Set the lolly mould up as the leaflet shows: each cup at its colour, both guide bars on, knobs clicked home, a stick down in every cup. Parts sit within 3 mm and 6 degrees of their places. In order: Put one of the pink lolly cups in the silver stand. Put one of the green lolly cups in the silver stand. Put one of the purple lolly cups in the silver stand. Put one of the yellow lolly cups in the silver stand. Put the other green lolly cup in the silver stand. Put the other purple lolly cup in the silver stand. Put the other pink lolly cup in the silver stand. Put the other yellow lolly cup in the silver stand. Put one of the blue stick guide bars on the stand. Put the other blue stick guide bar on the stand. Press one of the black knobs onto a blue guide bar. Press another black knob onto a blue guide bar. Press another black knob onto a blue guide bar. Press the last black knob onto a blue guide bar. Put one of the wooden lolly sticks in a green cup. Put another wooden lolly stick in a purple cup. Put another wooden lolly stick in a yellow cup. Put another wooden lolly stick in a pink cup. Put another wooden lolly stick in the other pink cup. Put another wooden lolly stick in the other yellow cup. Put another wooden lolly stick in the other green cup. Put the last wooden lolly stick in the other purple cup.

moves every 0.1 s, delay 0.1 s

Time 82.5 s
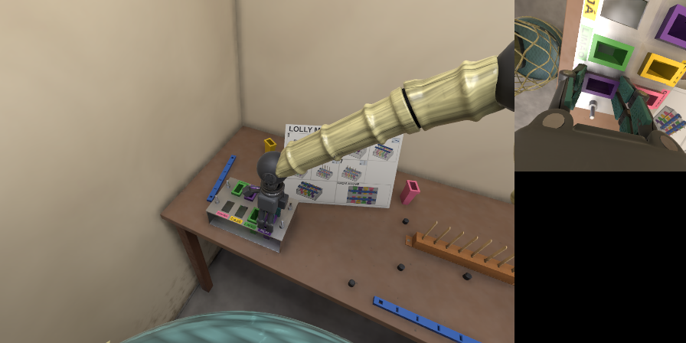C545 R511669368500600500542500591054e596532334

R500503499500500500506
hold
hold
R500492500
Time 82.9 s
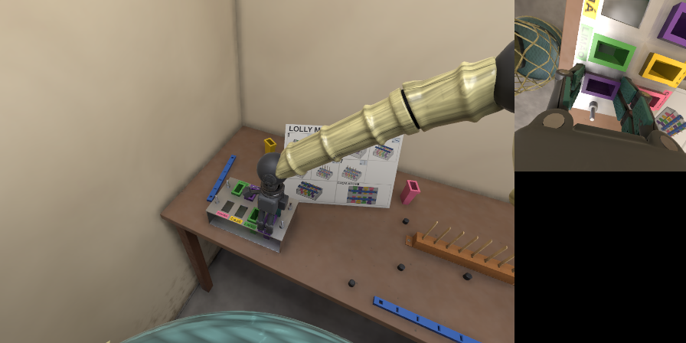C545 R511669368500600500542500591061e596532334

R500481500
R508471502
R521465506500499500500
R534466509500498500503
